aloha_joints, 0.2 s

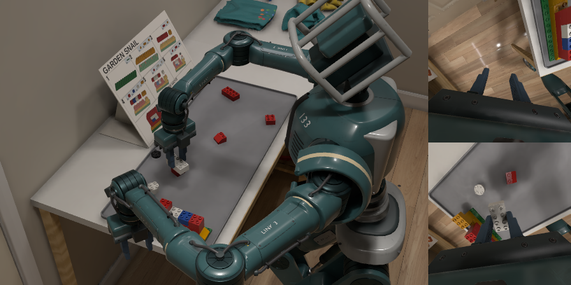R joints 90 15 -92 87 -90 89 -75, 465 -13 134, 0 -1 -100, -54 -84 1, 30. L joints 94 61 -96 101 91 -87 -8, 459 316 141, 0 0 -100, -74 -67 0, 46. Torso joints 356. Base. Camera 73 1073 1188, 19 -73 -65, -97 -25 -1
[1.649, 1.072, -1.679, 1.769, 1.597, -1.524, -0.146, 0.42, 1.570, 0.262, -1.599, 1.525, -1.574, 1.555, -1.307, 0.28, 0.356, 0.000, 0.000, 0.000]

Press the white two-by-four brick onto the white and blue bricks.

[1.649, 1.073, -1.679, 1.769, 1.597, -1.524, -0.146, 0.42, 1.573, 0.105, -1.590, 1.469, -1.569, 1.560, -1.372, 0.17, 0.356, 0.000, 0.000, 0.000]
